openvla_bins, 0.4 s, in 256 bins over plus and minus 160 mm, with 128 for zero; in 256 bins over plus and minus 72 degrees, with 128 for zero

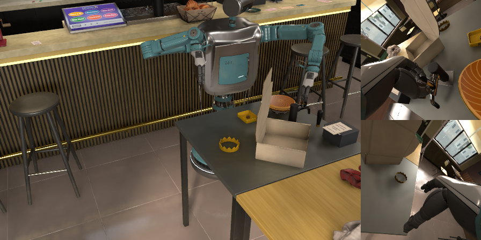R 106 -221 1818, 3 86 50, 6 50 -86, 96, tips 15 -12 123, 21 106 124, 4 106 125. L 663 -120 1865, 2 87 49, 38 -46 80, 27, tips 16 -24 124, 24 -66 125, 6 -66 125. Base. Camera 997, -3 -86 -50

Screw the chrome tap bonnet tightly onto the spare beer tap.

128 128 128 128 128 128 255 128 128 128 128 128 128 128 128 128 127 125 125 128 128 128 84 130 144 131 129 119 130 128 120 131 128 128 128
